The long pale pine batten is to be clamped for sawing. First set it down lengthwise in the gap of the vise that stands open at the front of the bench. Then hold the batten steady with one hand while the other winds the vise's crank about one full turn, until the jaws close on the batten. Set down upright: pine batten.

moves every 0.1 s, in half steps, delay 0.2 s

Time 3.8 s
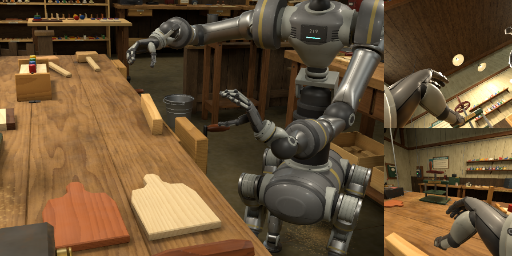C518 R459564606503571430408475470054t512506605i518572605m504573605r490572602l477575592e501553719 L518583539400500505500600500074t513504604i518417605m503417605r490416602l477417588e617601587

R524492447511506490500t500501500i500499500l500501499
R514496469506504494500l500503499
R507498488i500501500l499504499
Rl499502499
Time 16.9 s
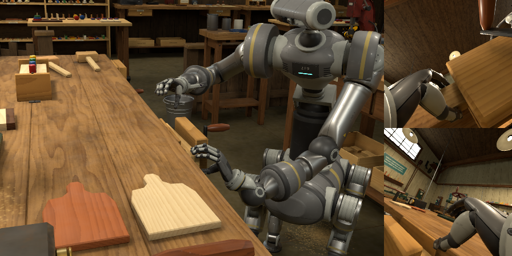C518 R481595608484550415455419462062t512502605i518577606m503577606r489578602l477578591e533595723 L504621540400500504500600500055t514497605i518429606m503429606r489429602l477433592e610629577

R511544525484510532500t500498500m500502500r500502500 L550476513486522485500i500497500m500497500l500496499e569504466
R511554516485510530500 L536470519482526483500r501497500
R512560512486512531500t500499500i500502500m500502500r500502500l500502499 L532472521481526482500t500499500i500499500m500499500r501500500l500497500
R514560508485512533500 L530472520481526482500t500495500i500501500m500502500
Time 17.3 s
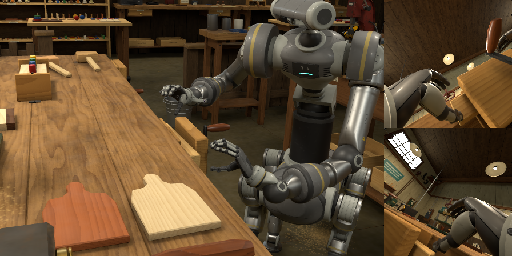C518 R483603614467533411474407475068t512499605i518580606m503579606r489580602l477581590e546603722 L516617542402510517509599490060t513498605i518425606m503425606r489424602l477425591e626631570

R512560507486512531500 L529472522482528483500t500499500i500499500m500501500r500501500l501500500
R507558500489512531500 L523472528482528483500l500501500
R502554489491510527500t500501500i500499500m501499500r500498500l499500500 L518476536481526482500t500493500i500503500m500502500r500501500e521474461
R489538471494506518500t500502500m501500499 L514478543481526482500t500499500i500499500m500501500
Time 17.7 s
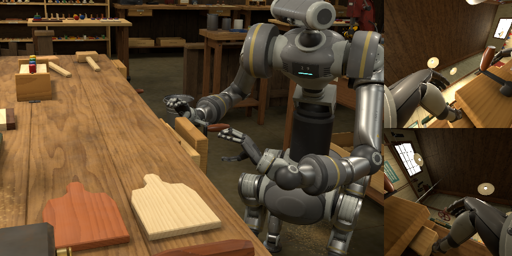C518 R485616615453515413495401486070t512498605i518581606m503581606r489581602l477580590e554615714 L523612548409526533518595473058t513496605i518424606m503426606r490425602l478425592e635625558

R478520455t501510501i500495501m500498500r500497500l499499500 L508480549482526480500t500499500i500502500m500502500r500502500l499499500
R475508451t500502500i500499500m500498500 L508480549482526480500t500497500m500502500
R478506459500500500500i500501500m500499500r500498500 L509480552482526483500t500491499i500505499m500503499r500502500
R483504467t500506500i500498500m500497500 L509480552482526483500t500501500i500500499m500501500
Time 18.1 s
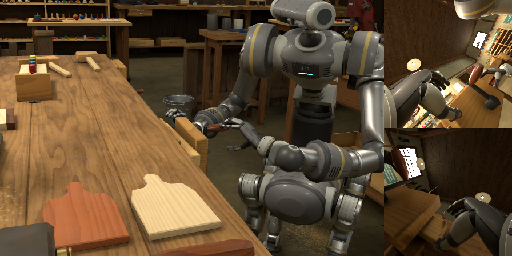C518 R481621607450509414503401488062t513504605i518578606m503579605r489578602l477577591e549623705 L526608558422544544524587456054t513493605i518426606m503427606r490426602l477426592e637619550

R486502476t500499500i500501500m500499500 L506482552481526482500t500503500i500502500r500502500l500501500
R494500487i500498500m500498500 L506480552481526482500r500501500l500499500e482452464
Rt500504500i500499500m500498500 L506482552482526483500t500500499i500503500m500502500r500501500l500500499e478452466
Rt501517499i500492501m500495500 L498498555484522484500t500496500i500502500m500501500r500502500l500502500
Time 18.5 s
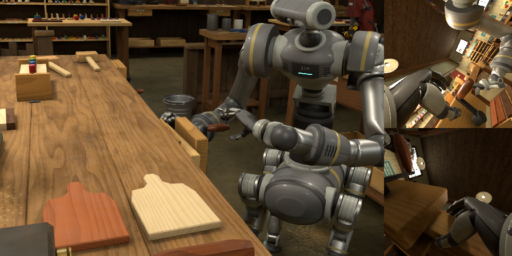C518 R478622602450508414503401488062t513504605i518579606m503577605r489577602l477576591e546626701 L528605570438560550524576439051t513492605i518428605m503428606r490428602l477426592e634610542

Rt500498499i500502499m500500499 L485516556488518486500t501488499i500506500m500504499r500506500l500507500
Rt500497499i500502499m500499500l500502499 L472532551493512491500t500498500i500502500m500503500r500503500l500502500
Rt500488499i500502499m500503500 L466544543t500497500i500505500m500506500r500504500l500504500
L467548536t499497500i500505500r500505500l500504500
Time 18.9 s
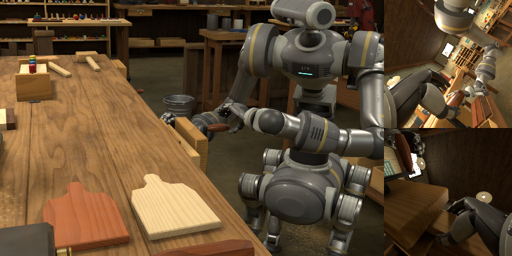C518 R478622602450509414503401488057t513506605i518577606m503575605r489577602l477576591e546626701 L526608581451570552522567430040t513485604i518433605m503432605r490432602l477431592e626606541

Rt500497500i500499500l499503499 L472540528t500497500i500507500m500506500r500507500l500506500
L478530522t500497500m500505500e483508513
L484520516t500497500i500505500m500505500r500505500l500504500
L491510507t500497500i500504500m500505500r500505500l500505500
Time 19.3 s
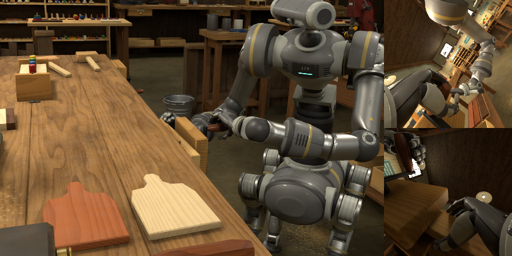C518 R478622602450509414503401488063t513501604i518577605m503577605r489577602l477576591e546626701 L520616588452570552522567430032t513483604i518439605m503438605r490438602l477436592e621610546

Lt500497500l500505500
Lt500499500m500501500r500502500
Rt500503500i500499500m500498500r500498500l500498501 L500500500t500492499i500505499m500502499r500505500l500506500
Rt500506500i500495500m500495500r500495500l500495501 Lt499500500i500502500m500502500r500502500l500501500
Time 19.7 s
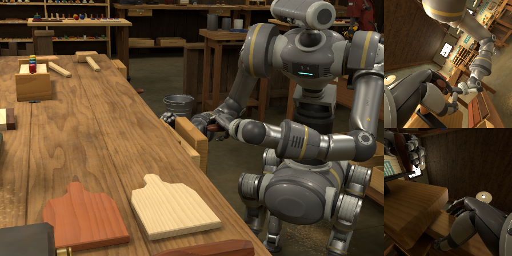C518 R478622602450509414503401488063t513502604i518577605m503577605r489577602l477577591e546626701 L519618589451570552522567430025t513480604i518443605m503443605r490443602l477441592e620610546

Rr500495500 Lt500497500i500504500m500505500r500505500l500504500
Rt500506500i500495500m500495500r500495500l500495500 Lt500497500i500504500r500506500l500505500
Rt500505500i500495500m500495500r500495500l500496500 Lt500496500i500505500m500505500
Rt500501500i500495500m500495500r500495500l500496500 Lt500496500i500505500m500505500r500504500l500505500
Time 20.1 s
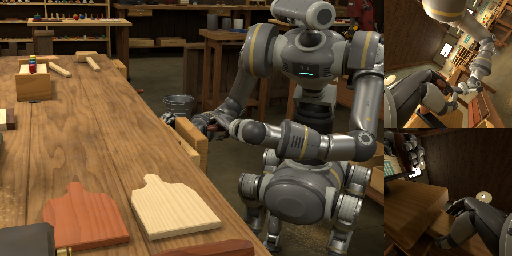C518 R478622602450509414503401488052t513507604i518572605m504572605r489572602l477572592e546626701 L519618589451570552522567430017t513477604i517447605m503446605r490448602l477445592e620610546

Rt500499500i500495500m500495500r500495500l500496500 Lt500497500i500504500m500505500
Ri500501500m500495500r500495500l500496500 Lt500497500
Rt500506500i500498500m500499500r500495500 Lt500496500
Rt501519498i500492499m500497499
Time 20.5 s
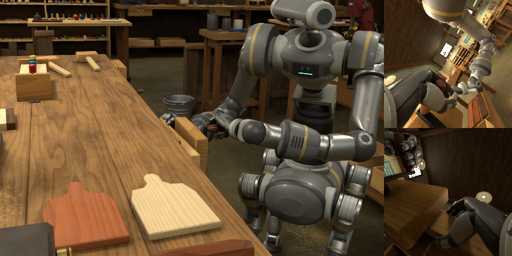C518 R478622602450508414503401488049t513507604i517568605m504567605r489566602l477566592e546626701 L519618589451570552522567430008t513472604i517452605m503452605r490452602l477450592e620610546

Rt502529495i500486498m500494498 Lt501492498i500505499m500503499
Rt502532493i500484497m500492498r500496499 Lt500500501i500500501m500501500
Rt502532492i500483497m500490498r500495499 Lt500498500i500501500
Rl499498500 Lt499502501i500498500m500499500
